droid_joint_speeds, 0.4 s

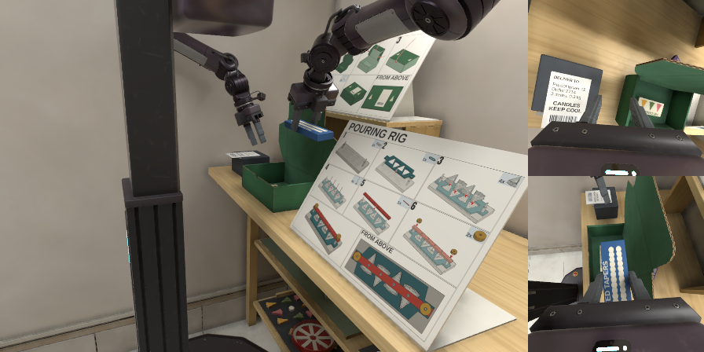R joints 40 46 -79 129 -48 -34 -127, 287 22 241, 12 55 -83, 99 -6 10, 45. L joints -53 56 17 116 -43 -18 -91, 292 336 141, 30 -26 -92, 15 -94 32, 50. Torso joints 933. Base. Camera -178 -745 357, 40 87 -28, 91 -41 3

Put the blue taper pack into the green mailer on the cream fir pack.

[-0.18, -0.64, -0.26, -0.71, 0.36, -0.12, -0.37, 0.68, 0.00, 0.00, 0.00, 0.00, 0.00, 0.00, 0.00, 0.54, 0.000, 0.000, 0.000, 0.000]
